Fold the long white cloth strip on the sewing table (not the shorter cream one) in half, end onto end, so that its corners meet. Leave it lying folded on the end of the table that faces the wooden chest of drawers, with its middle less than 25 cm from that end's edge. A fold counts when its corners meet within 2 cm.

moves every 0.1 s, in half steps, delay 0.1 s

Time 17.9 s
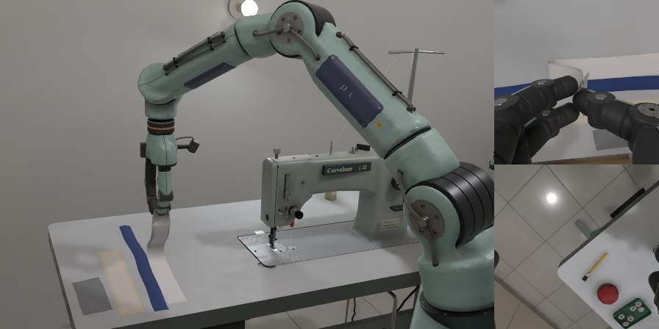C518 R675601584500600500407500538152t500408677i515590678m485590678e697511500 L458633568500600500533500405000t500507674i515492677m485492677e527522527

L524558432
L523560437
L520554441
L515542456
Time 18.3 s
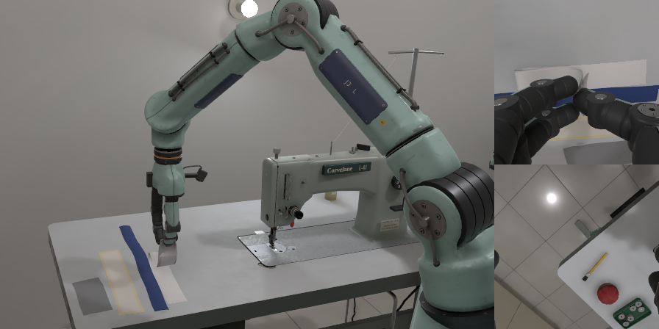C518 R675601584500600500407500538152t500408677i515590678m485590678e697511500 L464645554500600500533500405000t500507674i515492677m485492677e526520523

L509528470
L506514485
hold
hold
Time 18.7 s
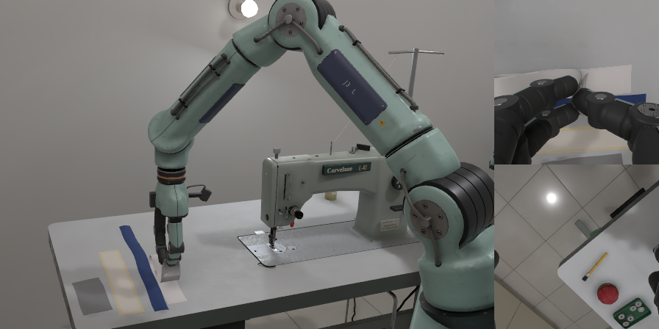C518 R675601584500600500407500538152t500408677i515590678m485590678e697511500 L466650548500600500533500405000t500507674i515492677m485492677e526520523

hold
hold
L502506487500498500500
L505514472500496500500
L508518461500496500500
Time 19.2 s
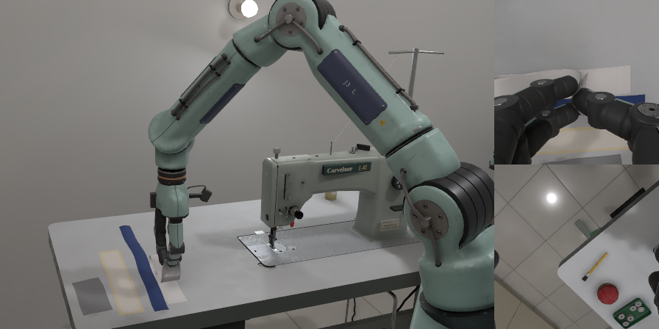C518 R675601584500600500407500538152t500408677i515590678m485590678e697511500 L466651547500600500533500406000t500507674i515492677m485492677e525520522

L511522458500494500500
L509526463
L505528472500496500500
L502530487
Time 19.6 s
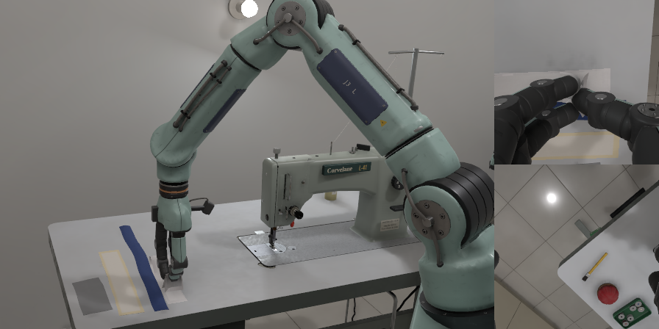C518 R675601584500600500407500538152t500408677i515590678m485590678e697511500 L468656539500600500537500407000t500507674i515492677m485492677e524521520

L499530503
L498518505
L499506503
hold
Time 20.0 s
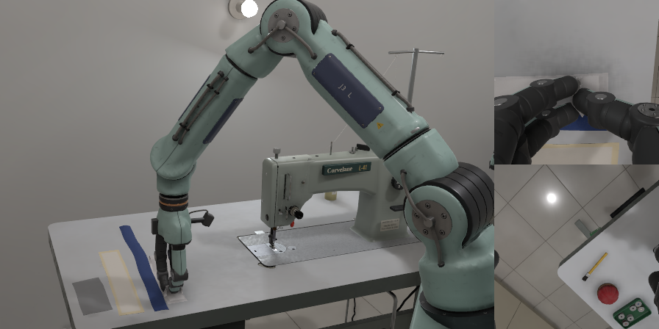C518 R675601584500600500407500538152t500408677i515590678m485590678e697511500 L468661539500600500537500407000t500507674i515492677m485492677e522523522

hold
hold
Lt500496498i500504498m500504498
L501496497t500499499i500502499m500502499
L501482497t500507502i500494501m500495501
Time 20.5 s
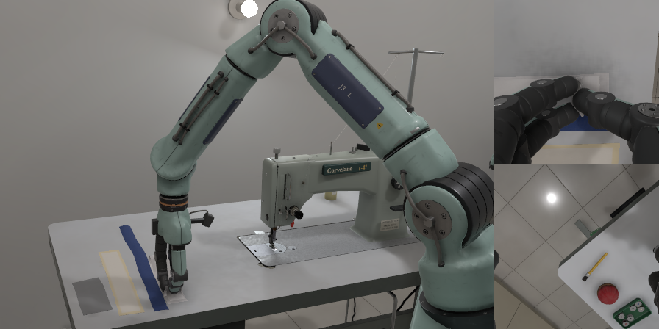C518 R675601584500600500407500538152t500408677i515590678m485590678e697511500 L468661539500600500537500407000t500508674i515492677m485492677e522523521

L500466500t500513502i500489501m500489501
L500440500500498500500t500518502i500483501m500483501
L500422500t500516501i500485501m500485501
L501412502t500513500i500487500m500487500
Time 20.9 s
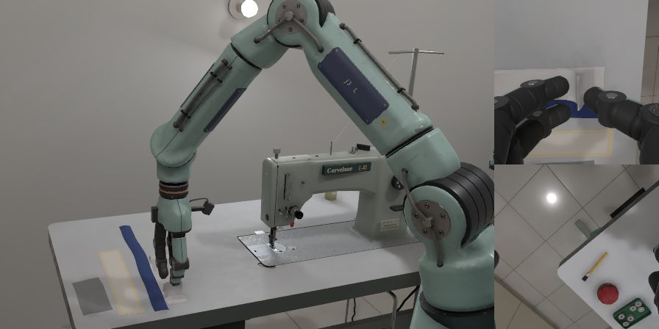C518 R675601584500600500407500538152t500408677i515590678m485590678e697511500 L468650539500600500538500408024t500524677i515478678m485478678e527516518

L500416500t500511500i500489500m500489500
L500436500t500511500i500488500m500489500
L500458500t500511500i500488500m500488500
L500480500t500511500i500488500m500488500
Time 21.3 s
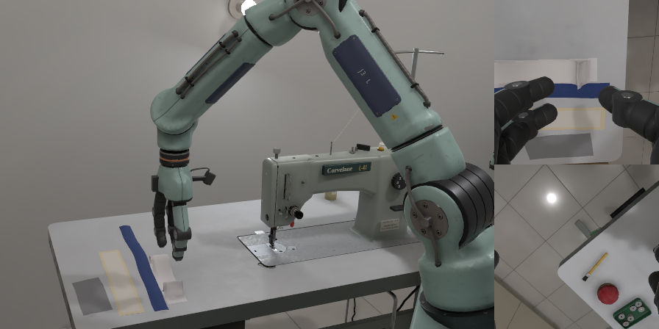C518 R675601584500600500407500538152t500408677i515590678m485590678e697511500 L468636539500600500538500408050t500537677i515465678m485465678e532510513

L500492500t500510500i500490500m500490500
hold
hold
Lt500501500m500498500
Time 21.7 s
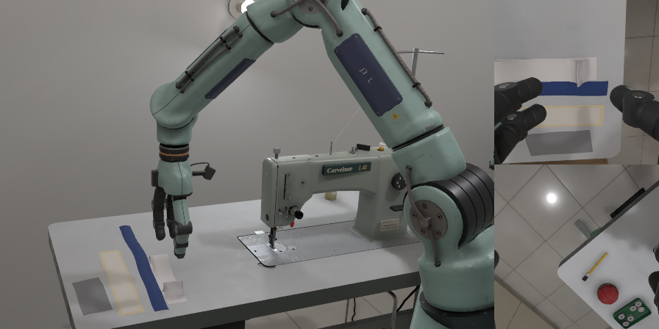C518 R675601584500600500407500538152t500408677i515590678m485590678e697511500 L468635539500600500538500408069t500547677i515455678m485456678e532509513

hold
hold
hold
hold
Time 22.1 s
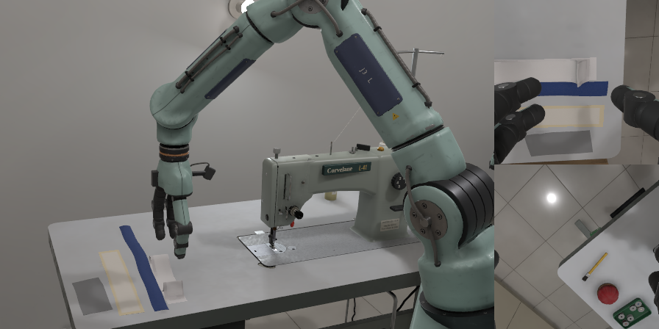C518 R675601584500600500407500538152t500408677i515590678m485590678e697511500 L468635539500600500538500408070t500547677i515455678m485455678e532509513

hold
hold
hold
hold
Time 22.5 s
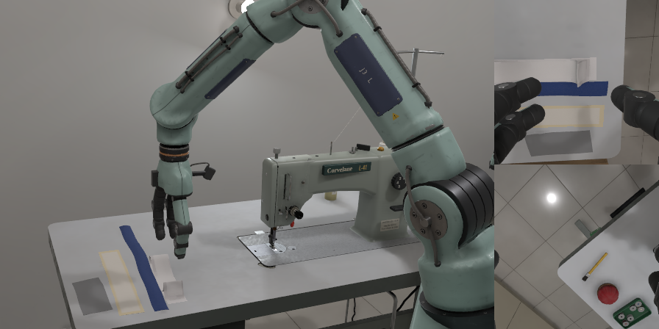C518 R675601584500600500407500538152t500408677i515590678m485590678e697511500 L468635539500600500538500408070t500547677i515455678m485455678e532509513

done
